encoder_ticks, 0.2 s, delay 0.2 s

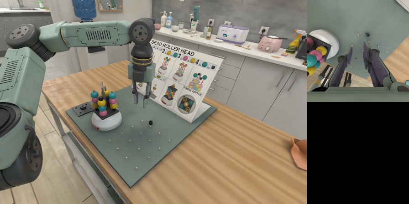R joints -56 113 70 113 61 98 -84, 624 -47 139, 0 0 -100, 35 -94 0, 28. Torso joints 603. Base. Camera 241 -349 470, 69 44 -57, 57 -82 6
1408,3330,2850,3336,2743,3160,1098,28,603,0,0,2048

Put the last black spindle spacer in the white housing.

1478,3311,2951,3326,2809,3086,949,28,603,0,0,2048
